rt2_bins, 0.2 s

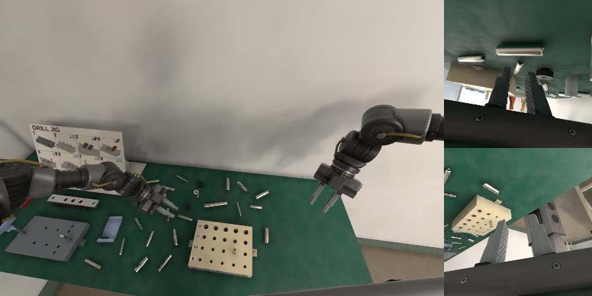R 343 -332 209, -41 40 -82, -70 -71 0, 30. L 433 172 35, -29 -70 -65, 92 -38 0, 22. Base. Camera 130 -7 725, 68 -5 -73, -8 -100 0

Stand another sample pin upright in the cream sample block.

0 128 128 128 128 128 128 186 124 118 120 128 128 128 205 128 128 128
